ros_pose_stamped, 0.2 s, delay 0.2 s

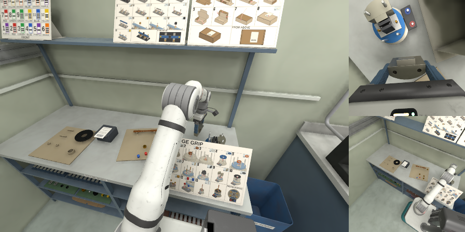R -65 -620 209, 0 2 -100, 31 95 2, 84. Base. Head -77 36. Camera -57 63 780, 18 -79 -59, -98 -22 0
pose: {position: {x: -0.0648, y: -0.6202, z: 0.2095}, orientation: {x: -0.159, y: -0.987, z: -0.009, w: 0.000}}
gripper: {position: 0.0840}
base: {forward: 0.0000, left: 0.0000, turn_left: 0.000}
head: {pan: -1.350, tilt: 0.625}

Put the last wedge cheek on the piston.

pose: {position: {x: -0.1441, y: -0.6429, z: 0.2044}, orientation: {x: -0.002, y: -1.000, z: -0.002, w: 0.002}}
gripper: {position: 0.0740}
